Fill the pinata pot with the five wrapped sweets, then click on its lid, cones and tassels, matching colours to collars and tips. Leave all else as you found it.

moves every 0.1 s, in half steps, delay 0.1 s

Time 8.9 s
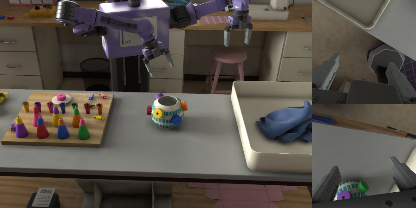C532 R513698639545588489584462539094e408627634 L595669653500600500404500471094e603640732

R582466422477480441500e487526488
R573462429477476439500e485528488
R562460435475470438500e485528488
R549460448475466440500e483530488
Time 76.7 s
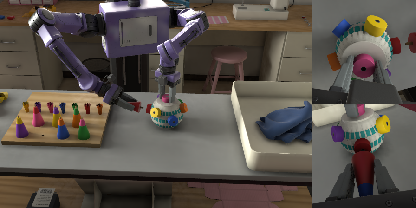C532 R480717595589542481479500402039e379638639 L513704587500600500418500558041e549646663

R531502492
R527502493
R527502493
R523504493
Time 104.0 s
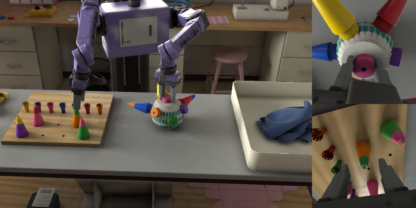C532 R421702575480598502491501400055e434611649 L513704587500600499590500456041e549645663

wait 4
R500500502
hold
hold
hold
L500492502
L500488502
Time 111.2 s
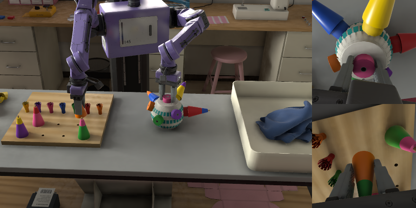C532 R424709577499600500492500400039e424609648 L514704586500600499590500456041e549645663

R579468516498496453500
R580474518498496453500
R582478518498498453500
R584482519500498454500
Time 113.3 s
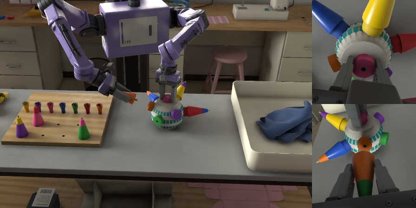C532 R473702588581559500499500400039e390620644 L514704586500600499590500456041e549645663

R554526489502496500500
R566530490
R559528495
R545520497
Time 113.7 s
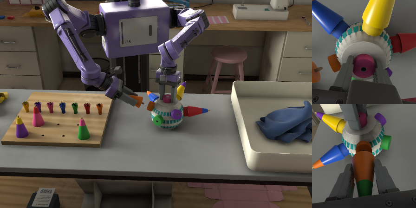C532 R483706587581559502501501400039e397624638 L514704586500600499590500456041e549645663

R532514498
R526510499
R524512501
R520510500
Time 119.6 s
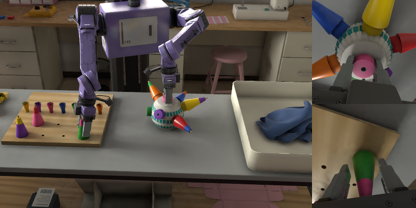C532 R428723555481598492542500409055e429629633 L514704586500600500508500400041e548645663

R500500500500500500481
hold
hold
hold
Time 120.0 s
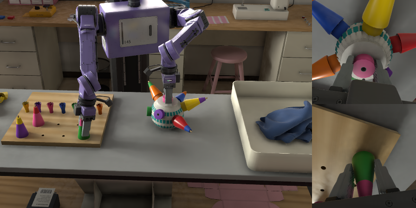C532 R428723556481598491542500409039e429629633 L514704586500600500508500400041e548645663

R500488498500500500497
R500464498
R504444499501502492500
R510436501504506480500
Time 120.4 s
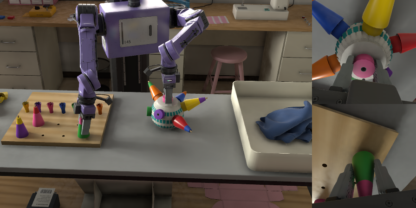C532 R428719555482598491542500409039e428627634 L514704586500600500508500400041e548645663

R522440503508508467500
R535450506509510459500
R549464510510510455500
R561478516510512453500
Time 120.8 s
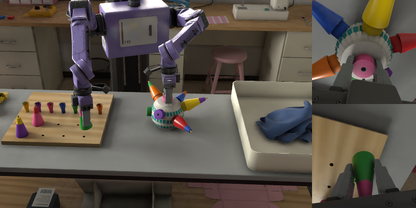C532 R433710557502600496537496407039e420623635 L514704586500600500508500400041e548645663

R566492522512512451500
R567502527512512451500
R565508530510510451500
R565510532510510451500
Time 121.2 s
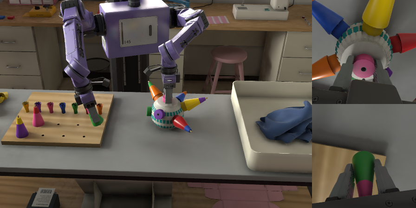C532 R444709561529596501529493405039e412624635 L514704586500600500508500400041e548645663

R562512534510512453500
R558512537512512453500
R556512539512512453500
R551512543510512451500
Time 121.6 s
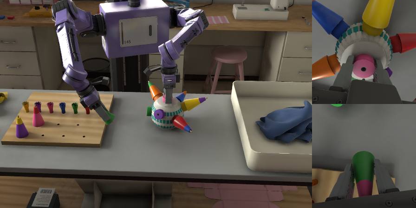C532 R454711567554584504521492402039e403626635 L514704586500600500508500400041e548645663

R549510544510512451500
R545510546510512451500
R540510547510510451500
R536510549510510451500
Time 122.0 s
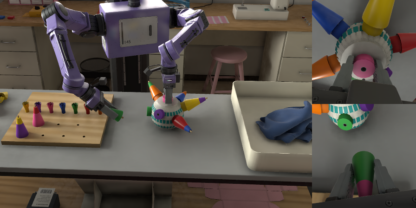C532 R461713574575566504512493401039e391631636 L514704586500600500507500400041e548645663

R532512550510512453500
R526512552512512453500
R524514549512512453500
R527512546510510455500
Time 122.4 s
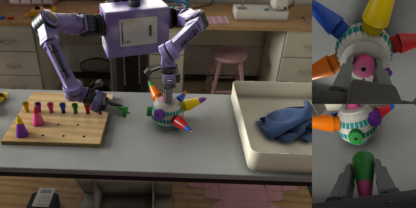C532 R466715583590543502504497400039e380641637 L514704586500600500508500400041e548645663

R524510533506508465500
R516506520505506478500
hold
hold
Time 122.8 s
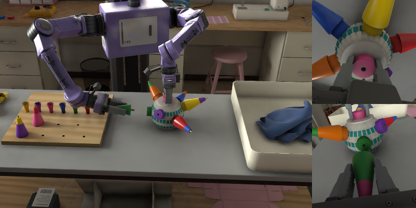C532 R469716588596528500500500400039e375649638 L514704586500600500507500400041e548645663

R500502500
hold
R504502499
R525504493500496500500
R550506490
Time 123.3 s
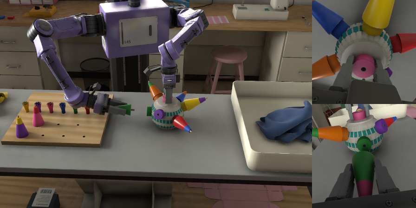C532 R470717588596528500500500400040e376649637 L514704586500600500507500400041e548645663

R568508490500496500500
R571508495
R559506497
R542504499
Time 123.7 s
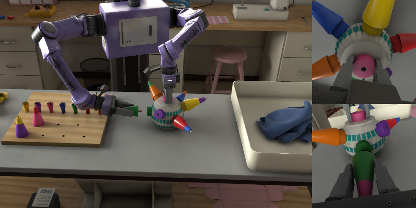C532 R480718586596528502502500400040e383650633 L514704586500600500507500400041e548645663

R530502500
R526502499
R524502499500500500506
R522502499
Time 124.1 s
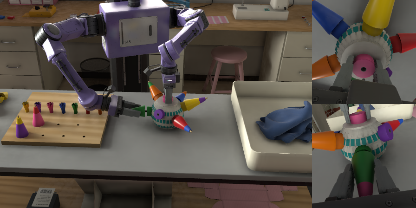C532 R485718586596528502502500400040e385651631 L514704586500600500508500400041e548645663

R524502501
R524504501
R522504501
hold
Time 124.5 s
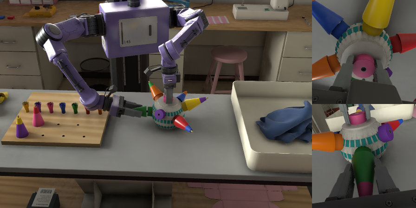C532 R487718586596528502502500400040e386651631 L515704586501600500508500400041e548645663

R510502501
R504502500
L494510501
hold
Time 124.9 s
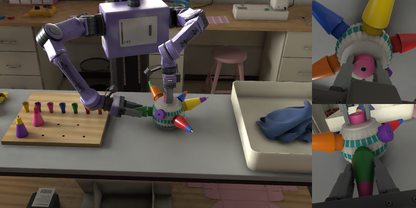C532 R487718586596528502502500400040e386651631 L515704586501600500508500400041e548645663

R504502500
hold
hold
R500502500
R496502501
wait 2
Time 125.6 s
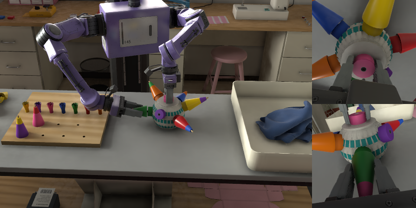C532 R487718586596527502502500400040e386651631 L515704586500600500508500400041e549645663

hold
hold
hold
R496502500500498500516
hold
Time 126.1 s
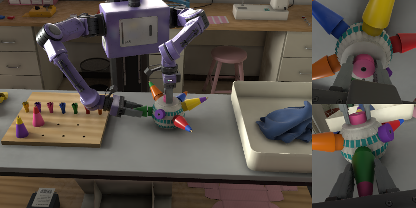C532 R487718587596527502502500400045e386651631 L515704586500600500507499400041e549645663

hold
hold
R482494498500498502500
R450486498501496504500
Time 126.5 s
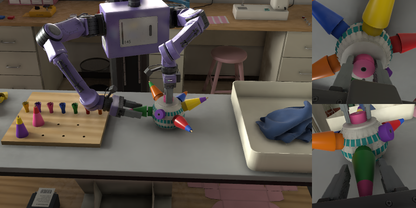C532 R486718587596528503503500400056e386651631 L515704586500600500507500400041e549645663

R416476494501490512500
R392468491498482520500
R381462483496474530500
R378458477494468533500
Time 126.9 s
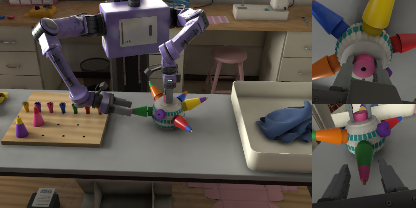C532 R470713585593536510511499401056e381644635 L514704586500600500507500400041e549645663

R375458470493468537500
R373458466489468539500
R373460466487468539500
R371464466485470538500
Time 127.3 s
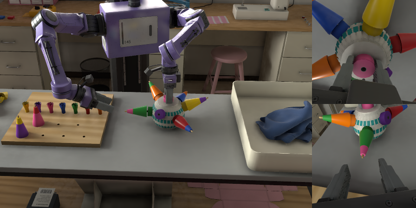C532 R450706580580555522528498404056e382636638 L515704586500600500507500400041e549645663

R371468468483472538500
R373472468481474540500
R373476470481476540500
R374478472479478540500
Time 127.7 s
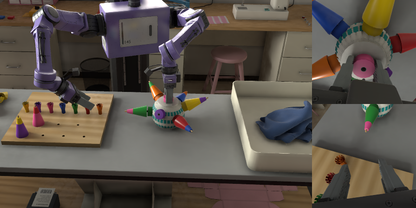C532 R429701575562574526543496410056e384632639 L515704586500600500507500400041e549645663

R376480473477480539500 L494506501
R378482475475482541500 L494502501
R380484475475484541500 L494500501502512502500
R382484477475486541500e491476521 L496500501502530502500
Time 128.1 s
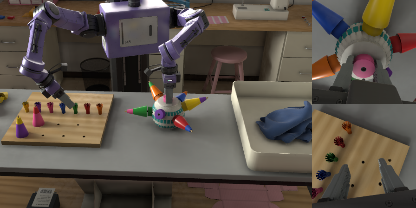C532 R409698571542588521553495415056e384629641 L514704586500600500506500400041e548645663

R384486477473488541500 L498500500502558500500
R386486480473488541500 L500500502500588500500
R388488480472490543500 L500500502500612500500
R390490478472490543500 L502500502500624500500
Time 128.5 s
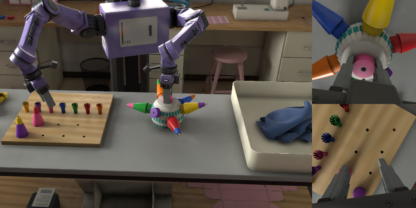C532 R390696567520598509559495419056e382625645 L514704586500600500463500407041e548645663

R392496476474492543500 L502500500500616500500
R394506477474494543500 L500500500500596500500
R406524476475494541500e496488514 L500500500500566500500
R424544478477496537500e499494506 L500500500500536500500
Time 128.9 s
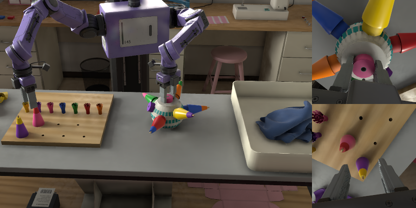C532 R373696564496600495563498422056e382621648 L514704586500600501418500442041e548645663

R450546482482496528500 L500500500500516500500
R473534489
R491516495
hold
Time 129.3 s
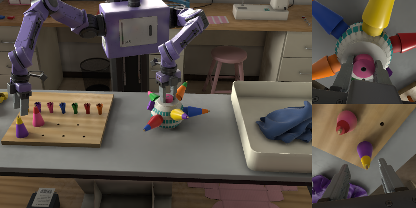C532 R366702561484598487564500423056e382621648 L514704586500600501415500448041e548645663

R500500500500500502500
hold
R500506498
R500532496 L500504500
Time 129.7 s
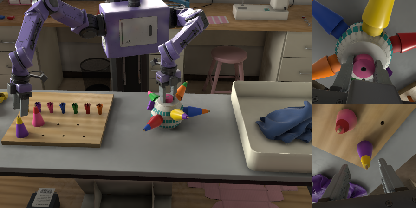C532 R366702561484598487564501423056e382621647 L514704586500600501415500448041e548645663

R499564490 L500508500
R494592487 L500508500500502500500
R488600484
R487586488
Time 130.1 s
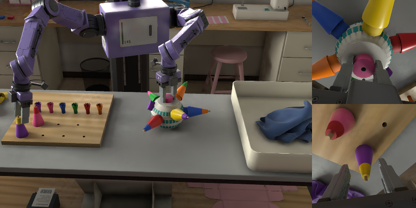C532 R365715559484598487564501423056e383627642 L514704586500600500414500448041e548645663

R489562493
R495534495
Re492510499
hold
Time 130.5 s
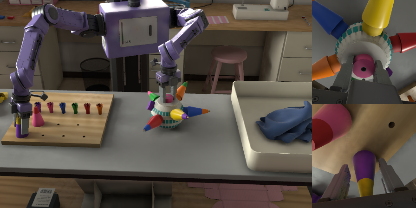C532 R364723558484598487564501423056e383632640 L514704586500600500414500448041e548645663

R500500500500500500481
R500500500
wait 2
R500496498500500500497
R500478498
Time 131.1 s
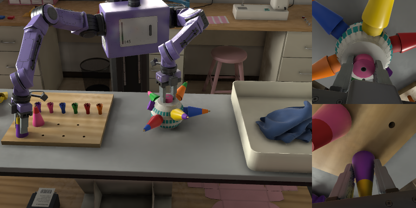C532 R364723559484598487564501423039e382632640 L514704586500600500414500448041e548645663

R502456498500500498500
R514434504503504492500
R529424508506510485500
R558422517509516477500
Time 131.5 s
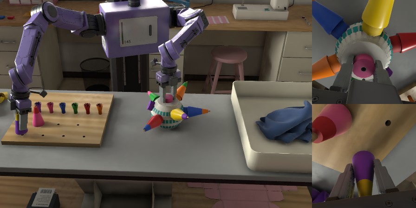C532 R365715559486598488563499423039e382628642 L514704586500600500414500448041e548645663

R588428525510518469500
R613438532513520463500e499470526
R626450538513522461500e499472524
R634462541515524462500e499476522
